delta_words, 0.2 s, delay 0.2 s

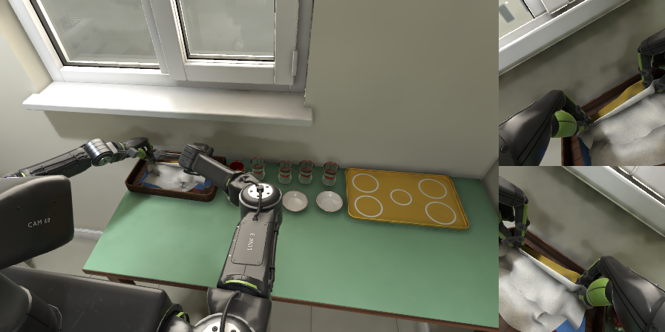R -220 759 754, -13 97 18, 8 -17 98, 0, tips 14 39 125, 23 50 126, 6 49 126, -10 43 56, -22 42 51. L -385 752 788, 26 95 18, -23 24 -94, 0, tips 14 -40 126, 26 -46 124, 6 -51 127, -10 -43 56, -22 -42 51. Base. Camera 819, -3 71 70, 100 5 0

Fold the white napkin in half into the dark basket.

R right 1 down 7 away 7t504531486i496487494m498486491r500500500l500500500 L right 2 down 10 away 11 tipaway 0t504468486i493511495m498516491r500500500l500500500 B500500500
